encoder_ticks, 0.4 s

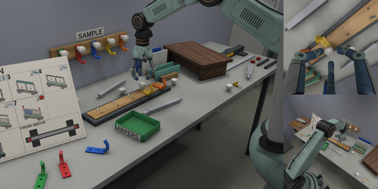R joints -15 53 63 -2 57 -19, 605 164 107, -1 0 -100, 82 57 -1, 40, tips 0 -29 146, 25 13 146, -23 15 146. Torso joints 279. Base. Camera -409 860 662, 73 -50 -47, -55 -83 4
1880,2648,2770,2021,2696,1836,40,0,-29,146,25,13,146,-23,15,146,279,0,0,2048

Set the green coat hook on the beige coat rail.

1792,2564,2914,2023,2605,1945,41,0,-29,146,25,14,146,-24,15,147,279,0,0,2048
